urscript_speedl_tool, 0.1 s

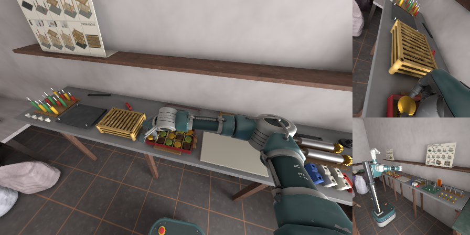R -128 492 352, -5 100 4, -74 -7 67, 17, tips 15 25 124, 15 68 125, 6 44 66, -10 42 59, -22 41 54. Base. Head 9 46. Camera 542, 0 72 70, 100 0 0

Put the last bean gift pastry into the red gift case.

speedl(in_tool([-0.005, 0.001, 0.039, 0.00, 0.00, 0.00]), a=5)
rq_move(252)
set_thumb([0.000, 0.000, 0.000])
set_index([0.000, 0.000, 0.000])
set_middle([0.001, -0.001, 0.010])
set_ring([0.002, -0.002, 0.013])
set_little([0.000, 0.000, 0.000])
set_base([0.000, 0.000, 0.00])
set_head([0.00, 0.00])
